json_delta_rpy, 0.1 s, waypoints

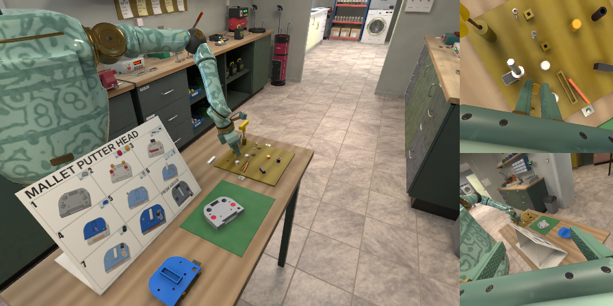R 347 -283 432, 23 94 -26, 95 -28 -14, 110. L 277 577 35, 12 32 -94, 93 -36 0, 15. Base. Camera 939 -11 622, -64 53 -56, 65 76 -1

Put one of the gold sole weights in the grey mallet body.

{"right": {"position": {"x": 0.1, "y": -0.2, "z": -0.6}}, "left": {"position": {"x": 6.4, "y": -6.2, "z": 13.0}, "rotation": {"roll": -0.6, "pitch": 0.1, "yaw": -0.4}, "grip": 0.11}, "base": {"forward": 0.0, "left": -0.2, "turn_left": 0.0}}
